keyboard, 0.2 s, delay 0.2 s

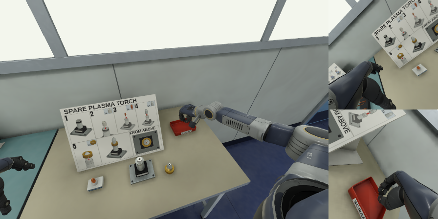R 117 536 571, -4 95 30, -69 -24 68, 6, tips 14 34 124, 24 54 126, 6 54 125, -10 43 56, -22 42 51. L -414 403 155, 0 100 0, 27 0 -96, 96, tips 15 12 123, 21 -106 124, 4 -106 125, -13 -107 122, -28 -104 102. Base. Camera 616, 0 63 78, 100 0 0

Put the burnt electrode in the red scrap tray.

R> a1 f15 x6
